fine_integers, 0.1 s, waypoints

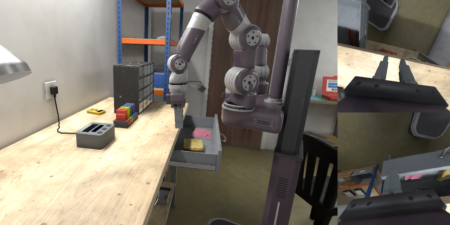R 279 -434 158, 20 9 -98, -34 94 1, 0. L 236 365 285, -8 -3 -100, -38 92 0, 32. Base. Camera -126 1128 562, 46 -85 -27, -88 -48 4
27865,-43430,15764,-5007,28808,741,0,23594,36514,28535,5976,-30024,217,3188,0,0,0

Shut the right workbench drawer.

25518,-43829,11550,-4929,28295,830,0,23666,36539,28506,5895,-30042,213,3188,-15,-42,-4
